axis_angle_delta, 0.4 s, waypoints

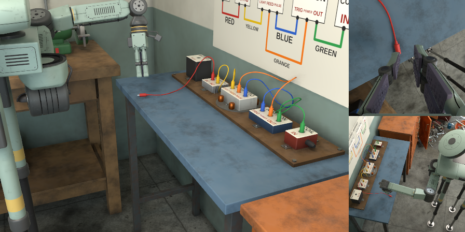R 586 293 100, -2 -28 -96, -35 -90 27, 23. Base. Camera 235 -1085 542, 30 86 -41, 94 -33 -1

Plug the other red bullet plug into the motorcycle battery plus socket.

position: -0.1 -0.1 -2.0; rotation: 0.88 0.30 0.37 20.5
base: 0.0 0.0 0.0
